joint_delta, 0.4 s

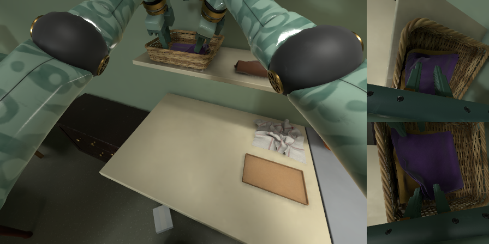R joints 105 -16 -31 15 65 -94 -31, 702 10 1225, 48 25 -84, 88 -17 45, 24. L joints 106 -4 -37 16 71 -103 -55, 721 130 1227, 45 -9 -89, 87 -18 46, 24. Torso joints 367. Base. Head 6 46. Camera 136 8 1405, 69 7 -72, 10 -99 0

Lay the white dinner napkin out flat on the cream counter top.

R512498508498506484509500 L512500509499507476510500 B500500500
